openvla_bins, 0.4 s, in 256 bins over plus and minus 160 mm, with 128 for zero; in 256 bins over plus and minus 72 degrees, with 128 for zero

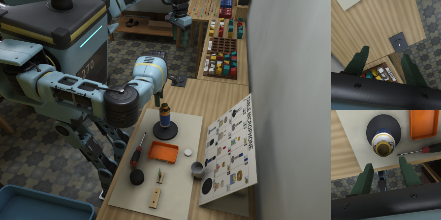R -28 -45 992, 2 72 70, -21 68 -70, 49. L 71 -347 1081, 3 70 71, -60 -56 58, 62. Base. Camera 889, -2 -70 -71

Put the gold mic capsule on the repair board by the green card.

132 130 129 128 128 128 113 128 128 128 128 128 128 144 128 128 128
